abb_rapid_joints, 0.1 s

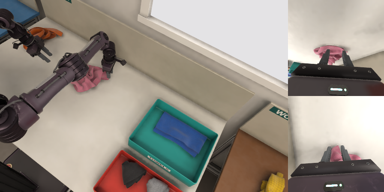R joints 93 2 -135 34 -64 38 22, 660 -169 877, 0 0 -100, -95 -31 1, 32. L joints 88 62 -96 114 -53 -2 85, 499 150 943, 28 -41 -87, 82 57 0, 40. Torso joints 735. Base. Camera 37 -680 1872, 51 21 -83, 54 -84 12
T_ROB_R: MoveAbsJ [92.7,2.3,-135.2,33.7,-63.5,37.8,21.6], vmax, fine, tool0;
T_ROB_R: g_MoveTo 31.7;
T_ROB_L: MoveAbsJ [88.0,61.8,-96.5,114.2,-52.9,-2.3,85.2], vmax, fine, tool0;
T_ROB_L: g_MoveTo 40.4;
Set_torso [735.4];
Set_base [0.0,0.0,0.0];

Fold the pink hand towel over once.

T_ROB_R: MoveAbsJ [91.3,0.7,-136.8,30.9,-62.9,39.4,21.6], vmax, fine, tool0;
T_ROB_R: g_MoveTo 43.7;
T_ROB_L: MoveAbsJ [88.0,61.7,-96.5,114.0,-52.9,-2.2,85.2], vmax, fine, tool0;
